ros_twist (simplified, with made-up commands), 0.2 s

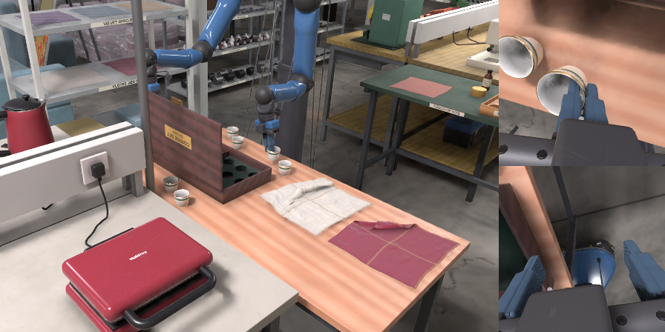R 634 -120 162, 0 0 -100, 0 -100 0, 94. L 358 333 70, -1 21 -98, 6 -98 -21, 8. Base. Camera 1583 1549 927, -59 -65 -48, -75 66 3

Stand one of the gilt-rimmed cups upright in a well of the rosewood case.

right_twist: {linear: {x: 0.000, y: 0.000, z: 0.000}, angular: {x: 0.00, y: 0.00, z: 0.00}}
right_gripper: {position: 0.094}
left_twist: {linear: {x: 0.080, y: 0.022, z: 0.150}, angular: {x: 0.00, y: 0.00, z: 0.00}}
left_gripper: {position: 0.000}
cmd_vel: {linear: {x: 0.000, y: 0.000}, angular: {z: 0.00}}
